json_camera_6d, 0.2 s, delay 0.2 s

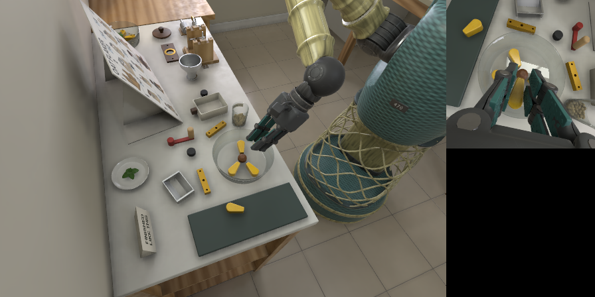R 100 -21 672, -55 61 57, -32 -79 53, 22. Base. Camera 1483, 3 -57 -82
{"arm": {"position": [0.100, -0.021, 0.672], "rotation": [-0.769, -0.106, -0.631, -0.324, -0.785, 0.527], "gripper": 0.022}, "base": [0.000, 0.000, 0.000]}

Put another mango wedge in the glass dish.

{"arm": {"position": [0.095, -0.027, 0.677], "rotation": [-0.764, -0.098, -0.638, -0.332, -0.788, 0.519], "gripper": 0.019}, "base": [0.000, 0.000, -0.001]}
